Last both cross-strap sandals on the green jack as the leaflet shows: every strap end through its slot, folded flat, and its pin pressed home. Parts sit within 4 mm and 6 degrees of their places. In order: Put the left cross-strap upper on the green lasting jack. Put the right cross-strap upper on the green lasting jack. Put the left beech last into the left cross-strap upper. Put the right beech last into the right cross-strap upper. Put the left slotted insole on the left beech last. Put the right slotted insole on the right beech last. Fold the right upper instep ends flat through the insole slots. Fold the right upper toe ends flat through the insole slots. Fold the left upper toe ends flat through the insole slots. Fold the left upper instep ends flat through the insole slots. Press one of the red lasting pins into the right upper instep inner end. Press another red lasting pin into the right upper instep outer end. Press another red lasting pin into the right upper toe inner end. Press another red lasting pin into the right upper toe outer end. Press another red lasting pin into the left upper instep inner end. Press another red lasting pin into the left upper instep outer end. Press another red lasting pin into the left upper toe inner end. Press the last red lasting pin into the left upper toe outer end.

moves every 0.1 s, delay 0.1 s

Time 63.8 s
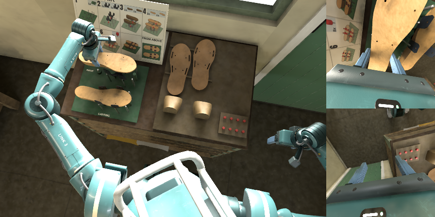C575 R614732277500600500402500519080e646686209 L432736370501600501486501401055e409677298

hold
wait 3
L500497500
hold
hold
hold
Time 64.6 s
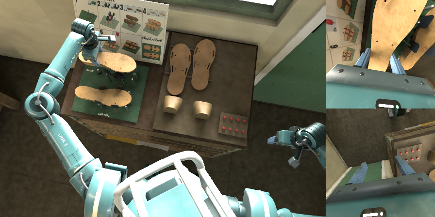C575 R614732277500600500402500519080e646686209 L432736370501600501486501401055e409677298

L501505499499500500500
L501512499
L500516499
L499516499500500500500
L500516499
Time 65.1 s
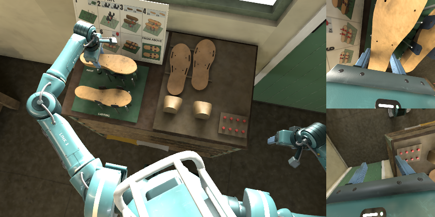C575 R614732277500600500402500519080e646686209 L432742370500600500486500401055e410680298

L500514500
L500507500
hold
hold
hold
hold
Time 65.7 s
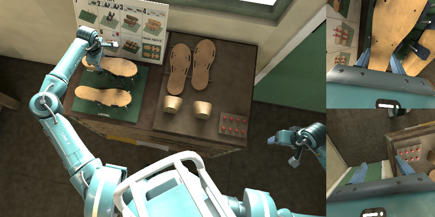C575 R614732277500600500402500519080e646686209 L432747370500600500486500401055e410681299

L500501499
L500504499
L500506499
L500505499
L501502499
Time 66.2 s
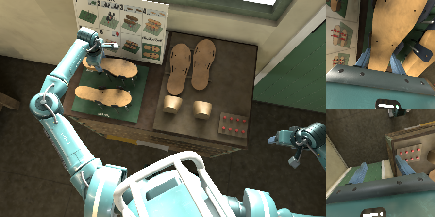C575 R614732277500600500402500519080e646686209 L432750370500600500486500401055e410682299

hold
hold
L500502500
L500505500
L500506500
